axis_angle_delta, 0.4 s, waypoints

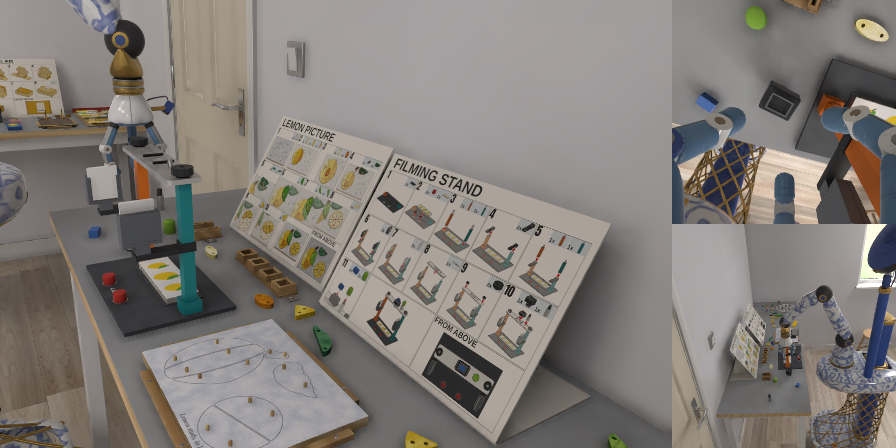R 429 -85 184, 0 -1 -100, -20 -98 1, 67, tips 0 -42 146, 36 21 147, -36 21 147. Base. Camera 167 -1270 476, 51 79 -33, 85 -53 4

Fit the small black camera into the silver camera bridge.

position: -2.0 0.3 -13.2; rotation: 0.30 -0.20 0.93 1.4; gripper: 6.8; thumb: 0.0 0.0 0.0; index: 0.0 0.0 0.0; middle: 0.0 0.0 0.0
base: 0.0 0.0 0.0
